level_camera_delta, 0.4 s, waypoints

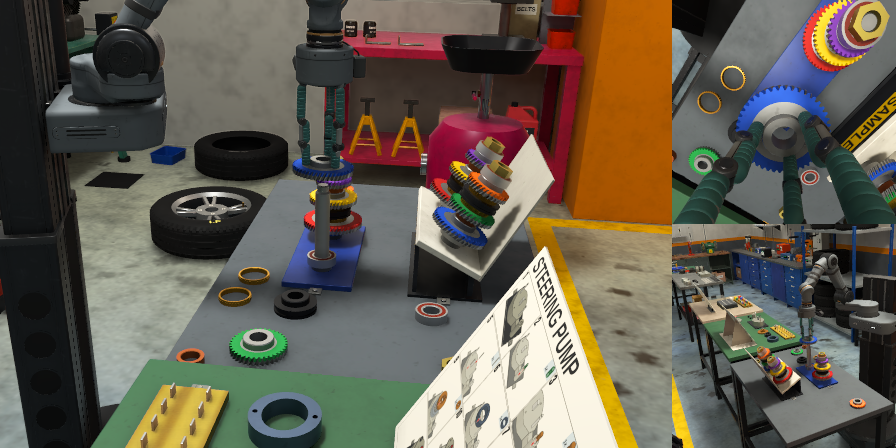R -15 386 1277, 0 100 0, 28 0 96, 48. Base. Camera 583, 1 38 93, 100 -2 0

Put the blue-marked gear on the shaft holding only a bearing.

R500601500500500500490 B500500500
